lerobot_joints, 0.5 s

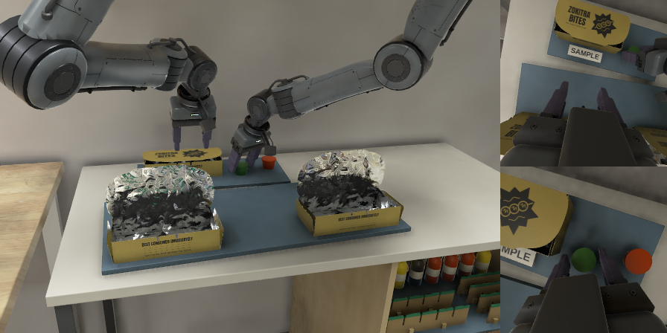R joints 18 -6 -42 53 -1 -46 18, 504 49 900, 38 18 -91, 43 -90 0, 57. L joints -11 40 -32 119 -19 -67 66, 360 208 1028, 42 0 -91, 0 -100 0, 57. Torso joints 708. Base. Camera -616 340 1387, 88 -25 -39, -26 -96 2
{"right_j1.pos": 17.8, "right_j2.pos": -5.7, "right_j3.pos": -41.6, "right_j4.pos": 53.3, "right_j5.pos": -0.6, "right_j6.pos": -46.5, "right_j7.pos": 18.0, "right_grip.pos": 61, "left_j1.pos": -11.1, "left_j2.pos": 39.6, "left_j3.pos": -31.7, "left_j4.pos": 119.0, "left_j5.pos": -18.8, "left_j6.pos": -66.9, "left_j7.pos": 66.2, "left_grip.pos": 61, "t1.pos": 708.3, "forward.pos": 0.0, "left.pos": 0.0, "turn_left.pos": 0.0}

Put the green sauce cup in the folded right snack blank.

{"right_j1.pos": 19.1, "right_j2.pos": -6.8, "right_j3.pos": -41.5, "right_j4.pos": 49.2, "right_j5.pos": -0.6, "right_j6.pos": -44.0, "right_j7.pos": 18.0, "right_grip.pos": 50, "left_j1.pos": -11.1, "left_j2.pos": 39.6, "left_j3.pos": -31.8, "left_j4.pos": 119.0, "left_j5.pos": -18.8, "left_j6.pos": -66.8, "left_j7.pos": 66.2, "left_grip.pos": 61, "t1.pos": 708.3, "forward.pos": -0.1, "left.pos": 0.0, "turn_left.pos": 0.0}
